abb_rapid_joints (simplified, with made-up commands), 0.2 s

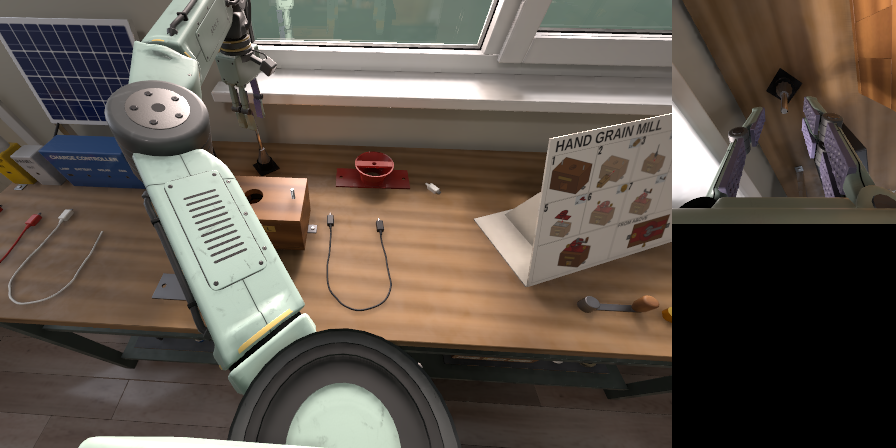R joints -45 109 97 45 -108 -98 -71, 849 245 965, 0 0 -100, -94 33 0, 44. Torso joints 618. Base. Camera 231 4 1340, 61 4 -79, 6 -100 0
MoveAbsJ [-44.7,108.7,97.0,45.2,-108.2,-98.4,-71.4], v10, fine, tool0;
g_MoveTo 44.3;
Set_torso [618.1];
Set_base [0.0,0.0,0.0];

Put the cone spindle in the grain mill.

MoveAbsJ [-45.7,107.2,96.9,47.3,-107.4,-96.9,-72.3], v100, fine, tool0;
